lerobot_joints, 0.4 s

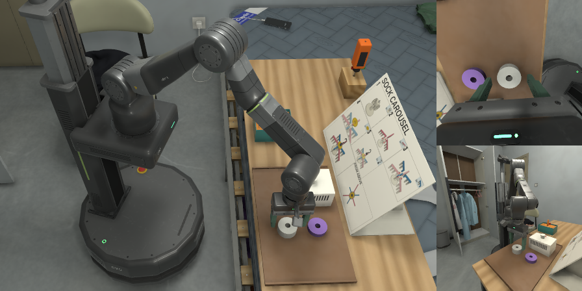R joints 16 59 64 0 56 -124, 639 -231 382, 0 0 -100, -95 -32 0, 78. Torso joints 431. Base. Camera 625 -898 1448, -19 63 -76, 96 29 0
{"j1.pos": 15.7, "j2.pos": 59.1, "j3.pos": 64.2, "j4.pos": -0.2, "j5.pos": 56.4, "j6.pos": -124.1, "grip.pos": 71, "t1.pos": 430.9, "forward.pos": 0.0, "left.pos": 0.0, "turn_left.pos": 0.0}

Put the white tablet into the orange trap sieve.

{"j1.pos": 15.7, "j2.pos": 61.3, "j3.pos": 64.3, "j4.pos": -0.1, "j5.pos": 54.1, "j6.pos": -124.1, "grip.pos": 71, "t1.pos": 430.9, "forward.pos": 0.0, "left.pos": 0.0, "turn_left.pos": 0.0}
